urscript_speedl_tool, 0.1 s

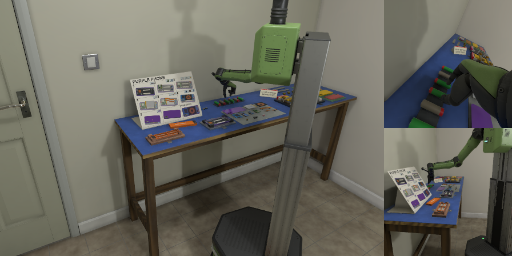R 266 655 1898, -5 98 20, 86 -6 50, 17, tips 15 24 124, 15 69 125, 6 44 74, -10 40 66. Base. Camera 722, 0 44 90, 100 -1 0

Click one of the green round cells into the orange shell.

speedl(in_tool([0.009, 0.001, 0.061, 0.11, -0.02, -0.02]), a=5)
rq_move(209)
set_thumb([0.000, 0.000, 0.000])
set_index([0.000, 0.000, 0.000])
set_middle([0.000, 0.000, 0.000])
set_ring([0.000, 0.000, 0.000])
set_base([0.000, 0.000, 0.00])
